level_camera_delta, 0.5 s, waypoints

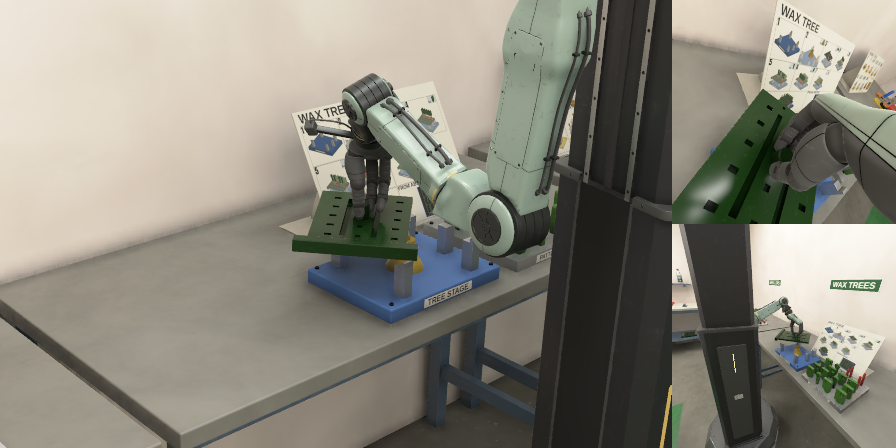R 60 720 1848, 0 100 -4, 14 4 99, 18, tips 20 36 149, 28 73 150, 4 73 150, -16 67 146. Base. Camera 863, 1 38 93, 100 -2 0

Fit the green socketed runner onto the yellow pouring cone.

R534498514498542499485t502526491i499485495m501492497r500500500 B500500500
